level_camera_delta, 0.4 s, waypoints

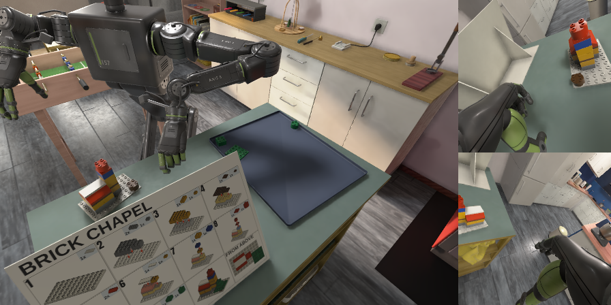R -593 400 627, 0 100 0, -22 0 -98, 96, tips 15 -12 123, 21 106 124, 4 106 125, -13 107 122, -28 104 102. L -171 544 527, 1 100 1, 15 -1 99, 38, tips 15 -10 116, 15 -82 115, 6 -43 74, -10 -40 66, -21 -39 60. Base. Camera 626, 1 69 73, 100 -1 0

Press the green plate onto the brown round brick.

R500500500 L627499568500536500499t500500498i500500500m500500500r500500500l500500500 B500500500
